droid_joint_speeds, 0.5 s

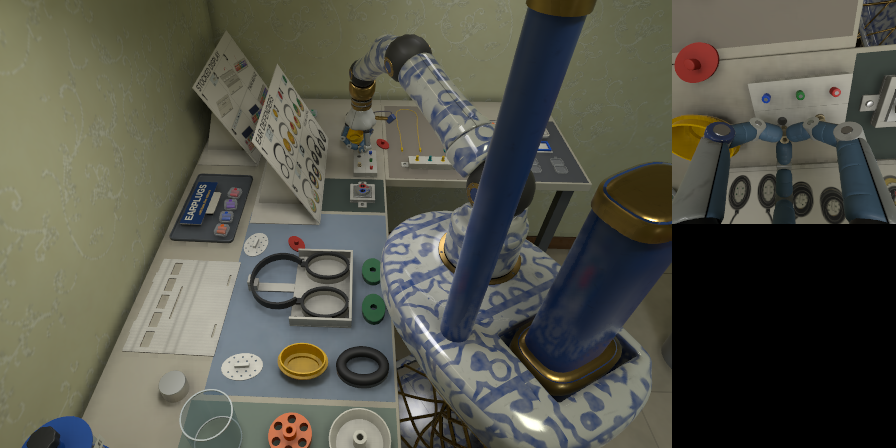R joints 0 67 -12 60 14 55 -129, 664 -68 46, 0 0 -100, -44 90 0, 7, tips 0 -11 133, 10 6 133, -10 6 133. Torso joints 593. Base. Camera -355 527 843, 65 -33 -69, -45 -89 0

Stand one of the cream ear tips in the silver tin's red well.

[-0.19, -0.44, -0.05, 0.84, 0.06, -0.37, -0.04, 1.00, 0.000, 0.000, 0.000, 0.000, 0.000, 0.000, 0.000, 0.000, 0.000, 0.001, 0.000, 0.000, 0.000]
